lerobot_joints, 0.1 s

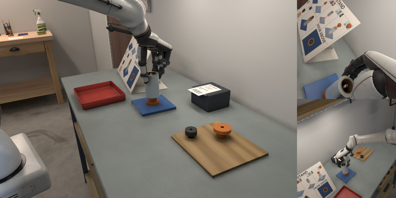R joints 11 9 102 15 46 -57, 662 -29 958, -1 1 -100, 95 30 -1, 51, tips 23 31 177, 34 103 178, 8 103 177, -14 61 79, -31 59 72. Torso joints 396. Base. Camera 88 -764 1271, 55 73 -41, 78 -62 -6
{"j1.pos": 10.8, "j2.pos": 9.0, "j3.pos": 101.7, "j4.pos": 15.0, "j5.pos": 46.1, "j6.pos": -56.6, "grip.pos": 38, "thumb_x.pos": 22.8, "thumb_y.pos": 30.5, "thumb_z.pos": 176.5, "index_x.pos": 33.9, "index_y.pos": 103.3, "index_z.pos": 177.8, "middle_x.pos": 8.3, "middle_y.pos": 102.6, "middle_z.pos": 177.3, "ring_x.pos": -14.1, "ring_y.pos": 60.8, "ring_z.pos": 79.2, "little_x.pos": -31.4, "little_y.pos": 59.1, "little_z.pos": 71.9, "t1.pos": 395.8, "forward.pos": 0.0, "left.pos": 0.0, "turn_left.pos": 0.0}

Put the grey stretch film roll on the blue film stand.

{"j1.pos": 10.8, "j2.pos": 9.7, "j3.pos": 103.4, "j4.pos": 17.3, "j5.pos": 43.4, "j6.pos": -57.8, "grip.pos": 26, "thumb_x.pos": 24.8, "thumb_y.pos": 47.5, "thumb_z.pos": 173.4, "index_x.pos": 32.8, "index_y.pos": 94.1, "index_z.pos": 176.1, "middle_x.pos": 8.2, "middle_y.pos": 95.9, "middle_z.pos": 175.4, "ring_x.pos": -14.2, "ring_y.pos": 60.5, "ring_z.pos": 79.4, "little_x.pos": -30.2, "little_y.pos": 59.0, "little_z.pos": 72.7, "t1.pos": 395.9, "forward.pos": -0.1, "left.pos": 0.0, "turn_left.pos": 0.0}
